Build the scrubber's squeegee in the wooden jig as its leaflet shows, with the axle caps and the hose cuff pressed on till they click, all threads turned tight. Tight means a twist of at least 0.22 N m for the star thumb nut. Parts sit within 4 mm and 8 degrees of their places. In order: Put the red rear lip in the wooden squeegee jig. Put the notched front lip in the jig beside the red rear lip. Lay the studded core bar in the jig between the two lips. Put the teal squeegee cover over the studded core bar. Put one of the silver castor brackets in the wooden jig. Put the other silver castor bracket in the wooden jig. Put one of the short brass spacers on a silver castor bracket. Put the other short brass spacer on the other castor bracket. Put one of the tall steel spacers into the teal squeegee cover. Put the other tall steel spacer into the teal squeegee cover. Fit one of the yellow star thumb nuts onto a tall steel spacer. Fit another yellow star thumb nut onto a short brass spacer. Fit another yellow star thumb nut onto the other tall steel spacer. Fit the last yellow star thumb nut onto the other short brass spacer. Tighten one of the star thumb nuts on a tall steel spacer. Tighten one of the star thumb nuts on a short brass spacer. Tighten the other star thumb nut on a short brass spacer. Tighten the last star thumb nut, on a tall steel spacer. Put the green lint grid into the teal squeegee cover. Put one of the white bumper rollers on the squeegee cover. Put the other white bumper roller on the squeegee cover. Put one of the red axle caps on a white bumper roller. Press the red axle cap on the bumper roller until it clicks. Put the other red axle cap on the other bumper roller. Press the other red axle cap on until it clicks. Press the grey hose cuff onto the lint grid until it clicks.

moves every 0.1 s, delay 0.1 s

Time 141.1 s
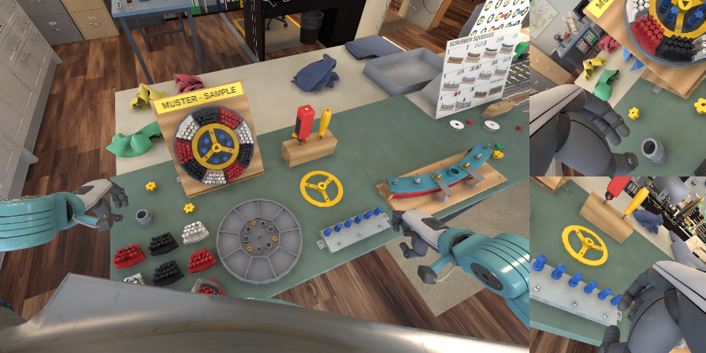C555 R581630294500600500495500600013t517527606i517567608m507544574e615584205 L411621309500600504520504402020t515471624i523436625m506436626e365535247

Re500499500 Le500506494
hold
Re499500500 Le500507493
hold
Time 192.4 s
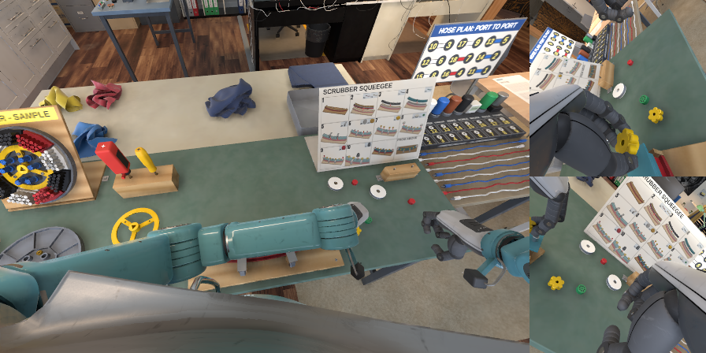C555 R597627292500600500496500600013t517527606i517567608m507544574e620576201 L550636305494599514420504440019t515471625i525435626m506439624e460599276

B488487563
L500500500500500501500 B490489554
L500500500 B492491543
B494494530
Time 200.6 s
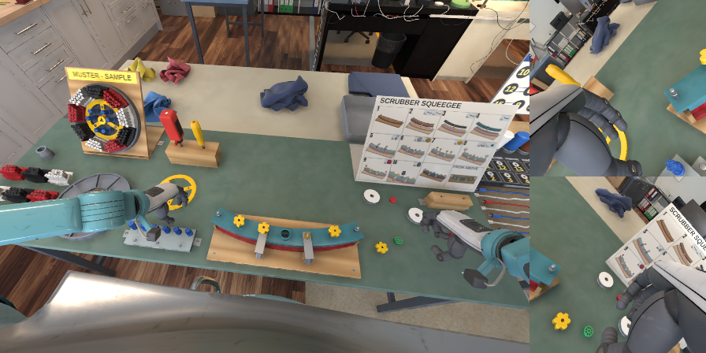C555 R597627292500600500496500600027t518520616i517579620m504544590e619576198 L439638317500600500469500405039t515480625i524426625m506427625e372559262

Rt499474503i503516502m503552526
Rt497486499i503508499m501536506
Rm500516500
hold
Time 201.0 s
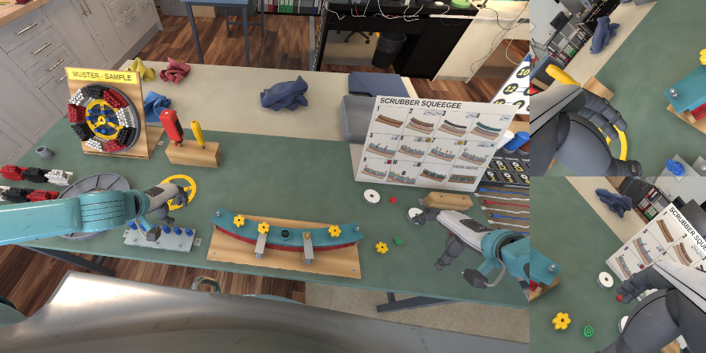C555 R597627292500600500496500600096t516489623i522604625m507602626e619576198 L439638317500600500469500405039t515480625i524426625m506427625e372559262

R500502501t500504501i501495501m500497500
R498511503500497500500t500510502i501489501m500489500
R495521506501493500500t500514501i500488500m500489499
R492532509501489500500i500489500m500489500
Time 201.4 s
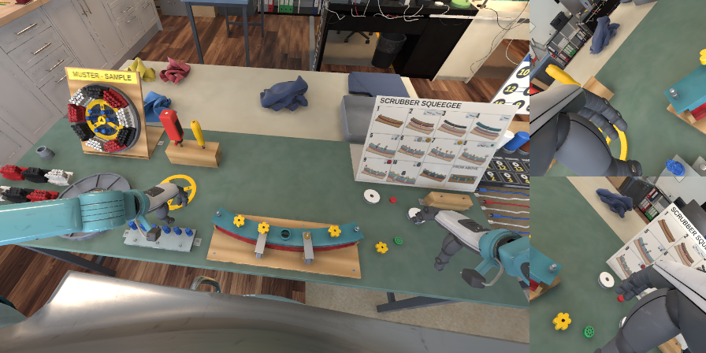C555 R596630293500600500493500600088t515494624i524596626m506598625e619577200 L439638317500600500469500405039t515480625i524426625m506427625e372559262

R491538511501487500500t500507500i500489500m500488500
R491541512502487501500i500488500m500488500
R491540512502487501500t500502498i500489500m500488500
R492533509502489500500t500508499i500495500m500495500
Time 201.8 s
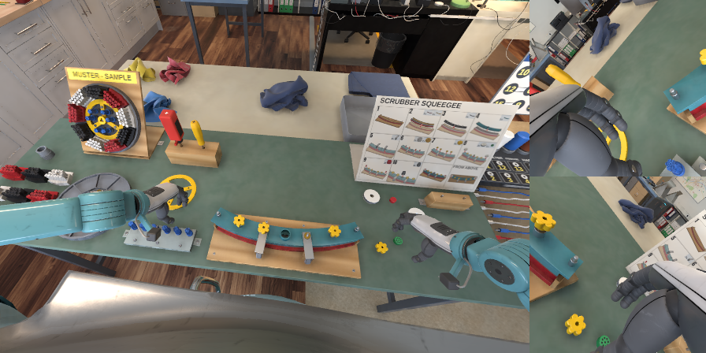C555 R593646298499600502475498597064t515504625i524582625m506583625e618581207 L439638317500600500469500405039t515480625i524426625m506427625e372559262

R494524507501492500500t500511500i500496500m500495500
R497513504t500501500i500499500m500499500
R499504501t501510500i500492499m500492499
Rt500501500i500499500m500498500
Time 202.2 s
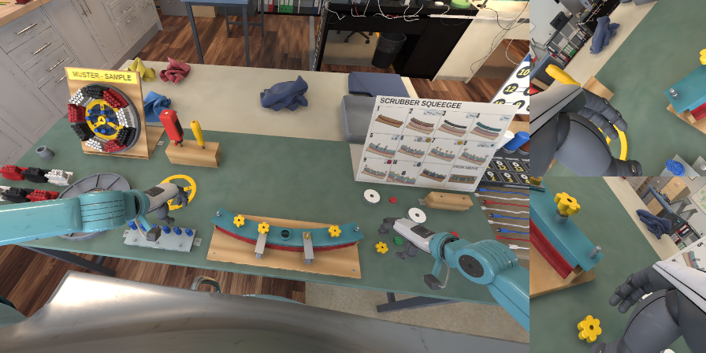C555 R590655300499600503466497594051t515511625i524577626m506578625e617584211 L439638317500600500469500405039t515480625i524426625m506427625e372559262

Rt500505500
R500502500
R499511499
R499521498500501500500
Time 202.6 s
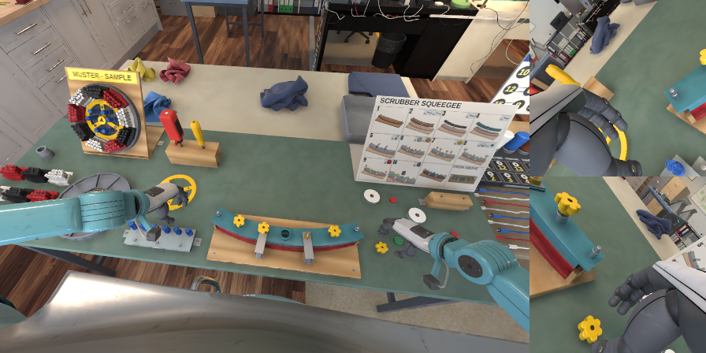C555 R590655300499600503466497594044t515517625i524576626m506576625e617585211 L439638317500600500469500405039t515480625i524426625m506427625e372559262

R499525498
R500523499
R500515500
hold
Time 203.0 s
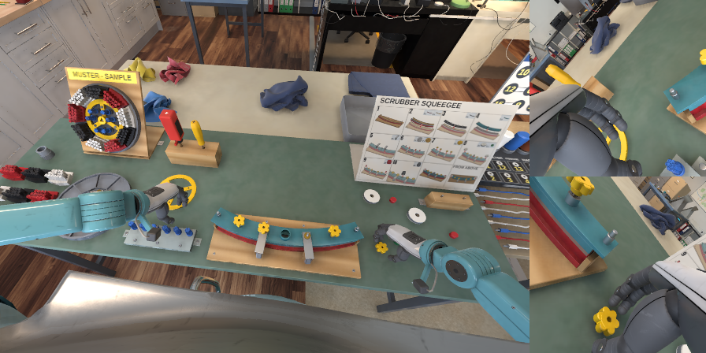C555 R590665300499600503467497594044t515517625i524576626m506576625e614588212 L439638317500600500469500405039t515480625i524426625m506427625e372559262

hold
Rt500502500i500497500m500497500
Rt500508500i500491500m500492500
Rt500512500i500488500m500488500
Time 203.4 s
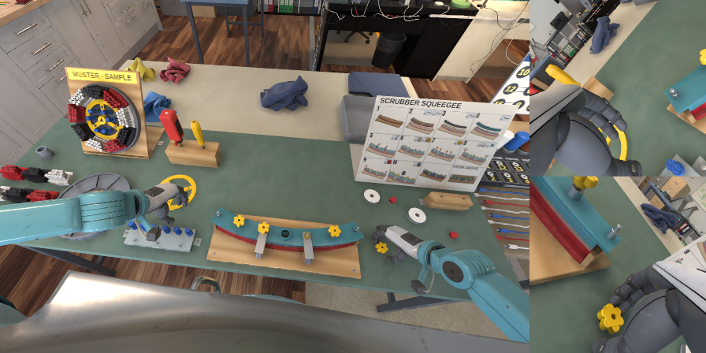C555 R590666300499600503467497594041t515518625i524574626m506574625e614588212 L439638317500600500469500405039t515480625i524426625m506427625e372559262

Rt500512500i500488500m500488500
Rt500504500i500494500m500495500
Rt500503499i500497499m500499499
Rt501511497i499494498m500498498
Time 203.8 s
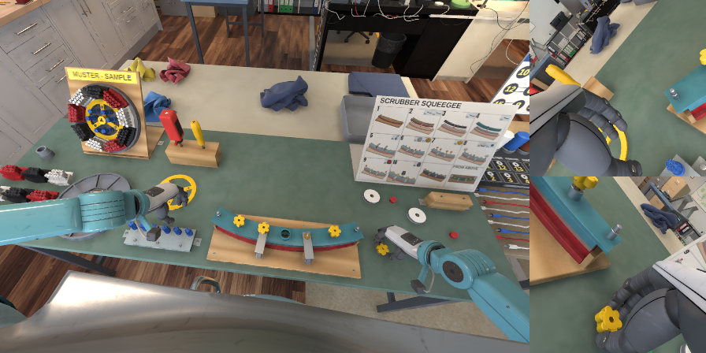C555 R590666300499600503467497594024t515526625i524565626m506564626e614588212 L439638317500600500469500405039t515480625i524426625m506427625e372559262

Rt502519494i498491497m500494497
Rt502520493i498489496m500493497
Rt502520494i498487496m500492498
Rt502518495i498486496m500494499
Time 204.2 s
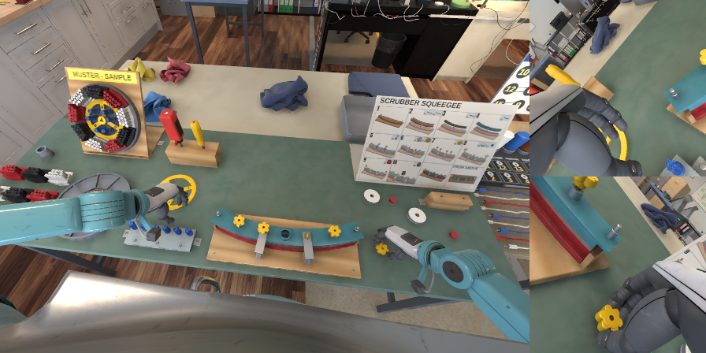C555 R590666300499600503467497594019t515530624i524566626m506561624e614588212 L439638317500600500469500405039t515480625i524426625m506427625e372559262

Rt502512497i498488497m500497499
Ri498489497
R500497500
R499484500
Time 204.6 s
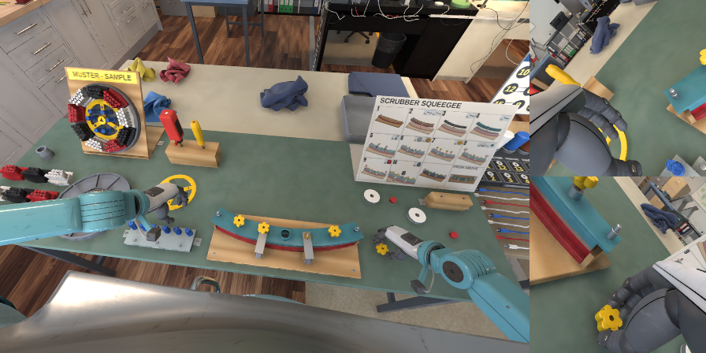C555 R590666300499600503467497594020t515529624i525565626m507561624e614588212 L439638317500600500469500405039t515480625i524426625m506427625e372559262

R497468500
R490456501
R480452502500499500500
R468457503500496500500t503515496i498488496
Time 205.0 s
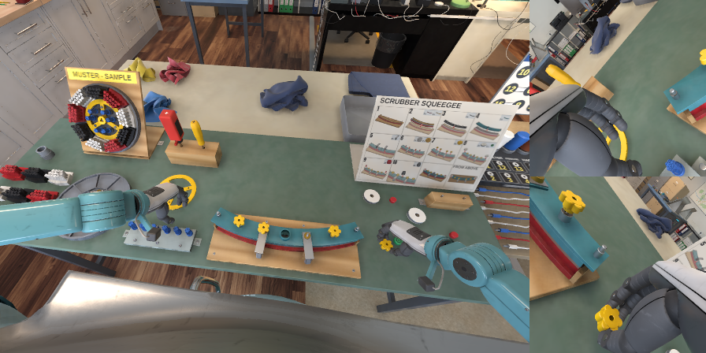C555 R587651300499600503467497594020t515529624i525565626m507561624e617584210 L439638317500600500469500405039t515480625i524426625m506427625e372559262

R458467504500492500500t503517495i497487496m500496499
R450478505500490501500t504519494m499495498
R446487505500489501500e481524520
R444494505500489500500t503513497i498489497m500499500
